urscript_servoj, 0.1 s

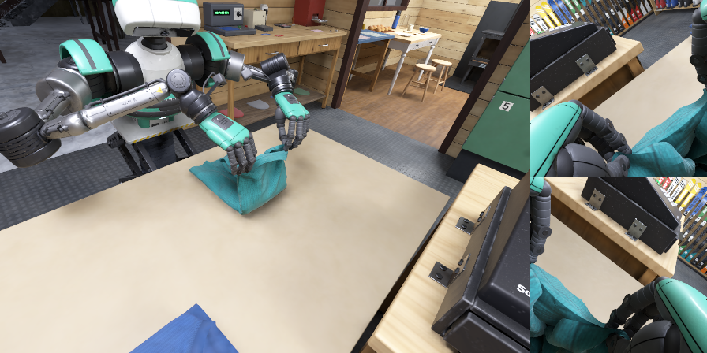R joints 97 45 -67 113 55 -73 57, 592 -63 959, 17 18 -97, 96 20 21, 0, tips 18 47 121, 24 59 126, 3 56 125, -13 52 122, -28 54 109. L joints 89 46 -57 114 55 -75 51, 595 89 961, 17 -18 -97, -96 20 -21, 0, tips 16 -49 121, 22 -60 126, 4 -56 125, -12 -52 122, -28 -53 109. Torso joints 141. Base. Camera 973 -430 1331, -51 61 -61, 71 69 9
servoj([1.6843, 0.7892, -1.1621, 1.9774, 0.9673, -1.2687, 0.9914]) # right
rq_move(255) # right
set_thumb([0.018, 0.047, 0.121]) # right
set_index([0.024, 0.059, 0.126]) # right
set_middle([0.003, 0.056, 0.125]) # right
set_ring([-0.013, 0.052, 0.122]) # right
set_little([-0.028, 0.054, 0.109]) # right
servoj([1.5468, 0.8095, -0.9932, 1.9829, 0.9567, -1.3141, 0.8889]) # left
rq_move(255) # left
set_thumb([0.016, -0.049, 0.121]) # left
set_index([0.022, -0.060, 0.126]) # left
set_middle([0.004, -0.056, 0.125]) # left
set_ring([-0.012, -0.052, 0.122]) # left
set_little([-0.028, -0.053, 0.109]) # left
set_torso([0.141])
set_base([0.000, 0.000, 0.0000])

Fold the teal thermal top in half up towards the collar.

servoj([1.6811, 0.7856, -1.1650, 1.9668, 0.9653, -1.2628, 0.9869]) # right
set_thumb([0.019, 0.072, 0.106]) # right
set_index([0.020, 0.039, 0.117]) # right
set_middle([0.004, 0.048, 0.121]) # right
set_ring([-0.013, 0.051, 0.122]) # right
servoj([1.5446, 0.8055, -0.9965, 1.9721, 0.9541, -1.3091, 0.8840]) # left
set_thumb([0.017, -0.054, 0.118]) # left
set_index([0.021, -0.048, 0.122]) # left
set_middle([0.004, -0.052, 0.123]) # left
set_little([-0.028, -0.054, 0.109]) # left
set_base([-0.045, 0.000, 0.0000])
